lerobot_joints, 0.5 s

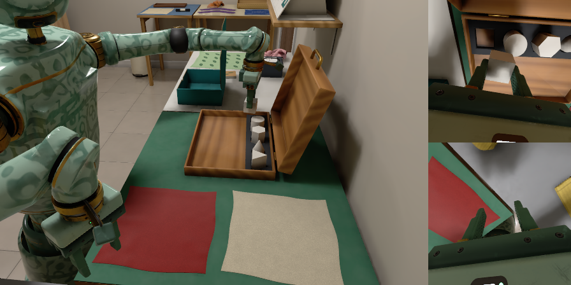R joints 107 86 -83 133 137 -120 118, 377 -366 911, -1 -1 -100, -50 -87 1, 54. L joints 104 37 -83 65 127 -118 58, 644 295 892, -1 -1 -100, -17 -98 1, 41. Torso joints 200. Base. Camera 612 -658 1360, -9 82 -56, 100 10 -1
{"right_j1.pos": 107.0, "right_j2.pos": 86.3, "right_j3.pos": -82.8, "right_j4.pos": 132.5, "right_j5.pos": 137.3, "right_j6.pos": -120.4, "right_j7.pos": 117.6, "right_grip.pos": 49, "left_j1.pos": 103.7, "left_j2.pos": 37.0, "left_j3.pos": -82.7, "left_j4.pos": 65.2, "left_j5.pos": 127.0, "left_j6.pos": -117.8, "left_j7.pos": 57.8, "left_grip.pos": 37, "t1.pos": 199.8, "forward.pos": 0.0, "left.pos": 0.0, "turn_left.pos": 0.0}

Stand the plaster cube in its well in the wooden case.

{"right_j1.pos": 107.0, "right_j2.pos": 86.3, "right_j3.pos": -82.8, "right_j4.pos": 132.6, "right_j5.pos": 137.4, "right_j6.pos": -120.4, "right_j7.pos": 117.6, "right_grip.pos": 49, "left_j1.pos": 100.2, "left_j2.pos": 32.7, "left_j3.pos": -81.7, "left_j4.pos": 49.2, "left_j5.pos": 119.9, "left_j6.pos": -112.1, "left_j7.pos": 52.5, "left_grip.pos": 32, "t1.pos": 199.8, "forward.pos": -0.2, "left.pos": -0.2, "turn_left.pos": 0.0}
